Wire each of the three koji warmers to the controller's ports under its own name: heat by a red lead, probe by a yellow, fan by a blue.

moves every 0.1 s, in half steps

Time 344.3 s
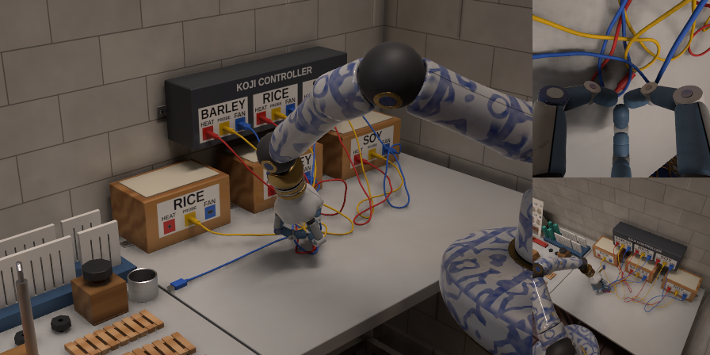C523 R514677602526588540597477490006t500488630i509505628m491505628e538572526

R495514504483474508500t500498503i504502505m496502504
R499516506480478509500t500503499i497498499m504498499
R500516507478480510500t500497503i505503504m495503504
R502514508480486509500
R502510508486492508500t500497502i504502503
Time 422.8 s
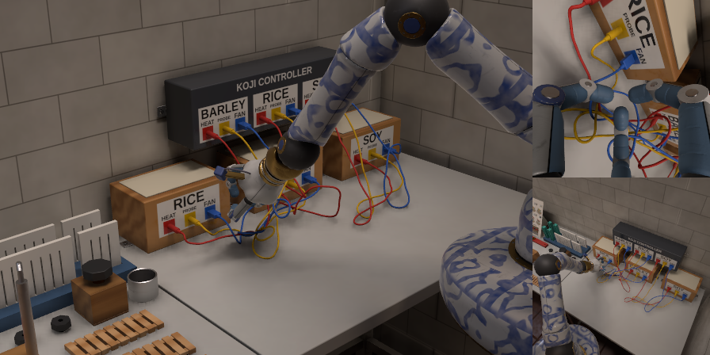C523 R478661610455567558540457581020t500482633i515509632m485509632e551553545

R568424441
R576426450498500499500
R590438476497500498500
R602452507496498495500
R607466536496496495500
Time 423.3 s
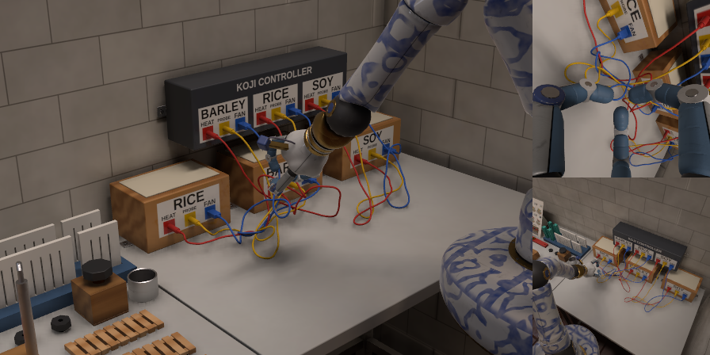C523 R501642599454569557539458582020t500482633i515509632m485509632e575535539

R608476550493496496500
R608482558493496496500
R603484557493496496500
R591488550496496495500
R577490543496498495500
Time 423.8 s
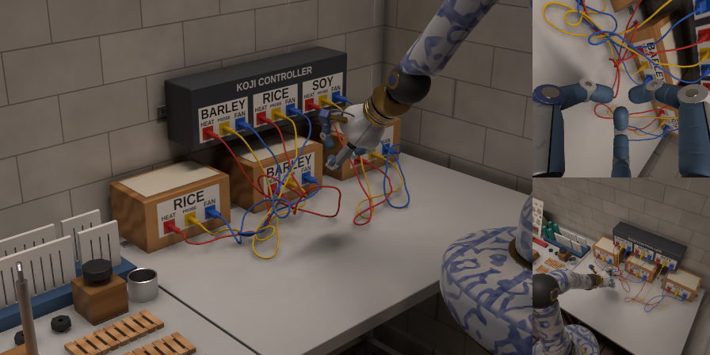C523 R528637612454573551534462586020t500482633i515509632m485509632e596528546

R567490540497498498500
R559492534497498498500
R555492529497498498500
R547492527497498498500
R545492526497498498500
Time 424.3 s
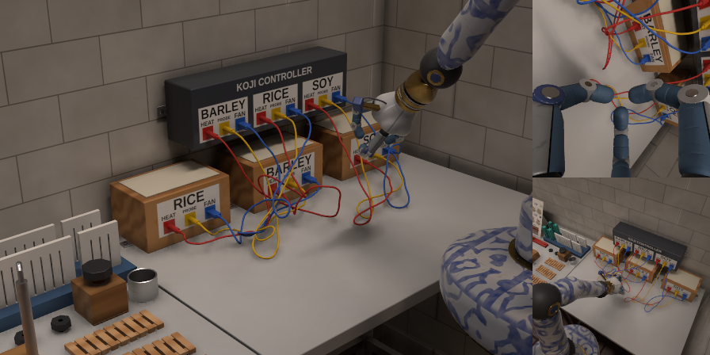C523 R541635619454575548532463587020t500482633i515509632m485509632e605527547

R547490527497496498500
R558490532498496496500
R571490537498496496500
R584488543495496497500
R596486550493496496500
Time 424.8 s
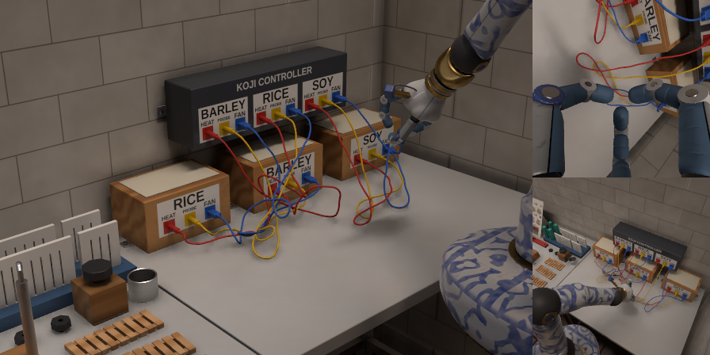C523 R559631629454577544528466590020t500482633i515509632m485509632e608527546

R604486553493496496500
R607486555494496494500
R606484557494496494500
R604484556494496494500
R594486549495496497500
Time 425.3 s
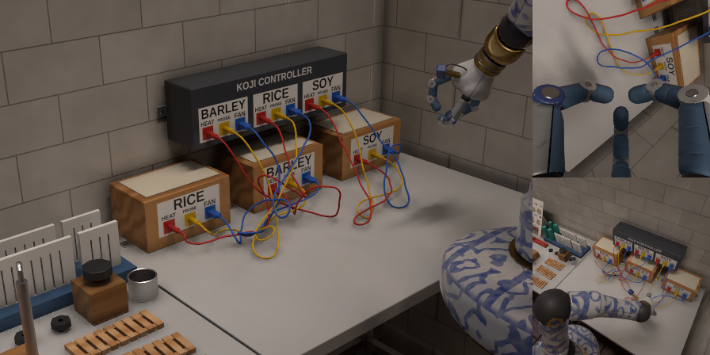C523 R587627643455581537523470593020t500482633i515509632m485509632e611528554

R571488537497496498500
R543492525498498496500
R519496512499500497500
hold
hold
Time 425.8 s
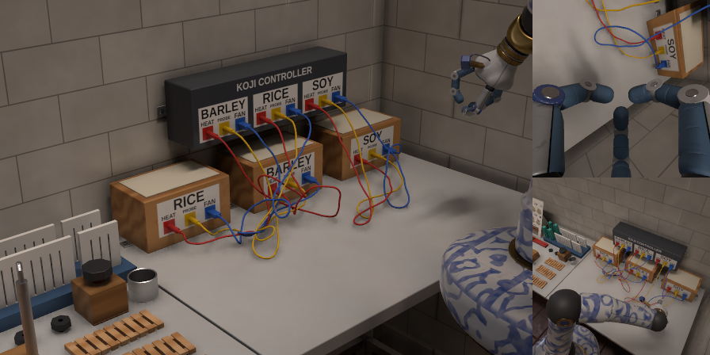C523 R597626649455583535521472594020t500482633i515509632m485509632e612530560

R498500499
hold
hold
R497500501
hold
hold
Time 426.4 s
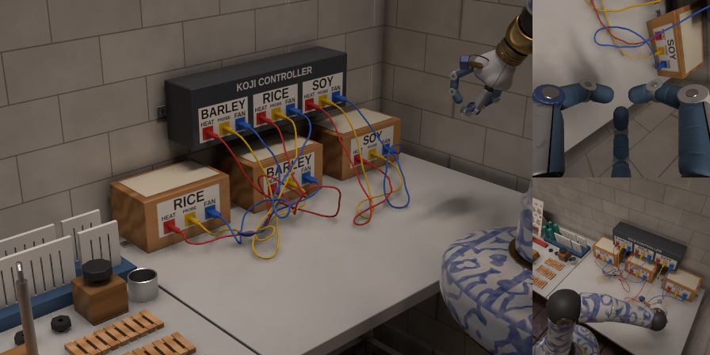C523 R597626649456583535521472594020t500482633i515509632m485509632e612530560

hold
hold
hold
hold
hold
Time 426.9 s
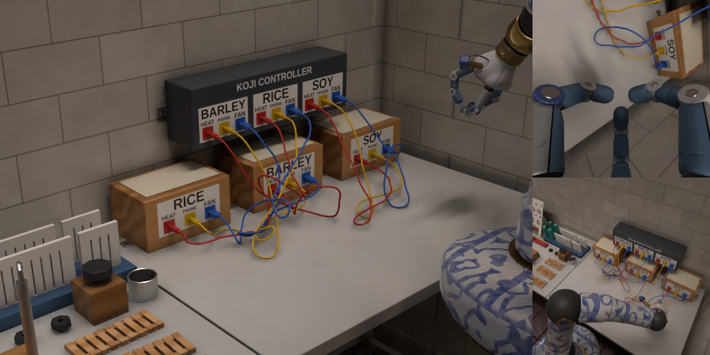C523 R597626649456582535521472594020t500482633i515509632m485509632e612530560

hold
hold
hold
hold
hold
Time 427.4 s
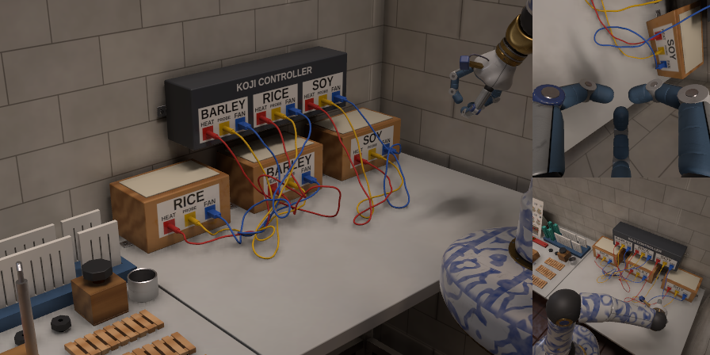C523 R597626649456582535521472594020t500482633i515509632m485509632e612530560

done
